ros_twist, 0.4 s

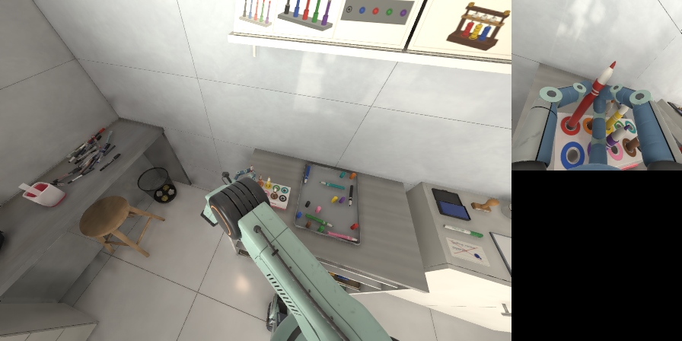R 488 396 149, 95 -31 -1, -31 -95 1, 8, tips 0 -15 147, 6 9 143, -6 9 143. Base. Camera 41 233 787, 58 19 -79, 31 -95 0

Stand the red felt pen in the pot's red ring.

twist: {linear: {x: 0.001, y: -0.002, z: -0.073}, angular: {x: 0.03, y: 0.14, z: 0.01}}
gripper: {position: 0.000}
thumb: {thumb_x: 0.000, thumb_y: 0.000, thumb_z: 0.000}
index: {index_x: 0.000, index_y: 0.000, index_z: 0.000}
middle: {middle_x: 0.000, middle_y: 0.000, middle_z: 0.000}
cmd_vel: {linear: {x: 0.000, y: 0.000}, angular: {z: 0.000}}
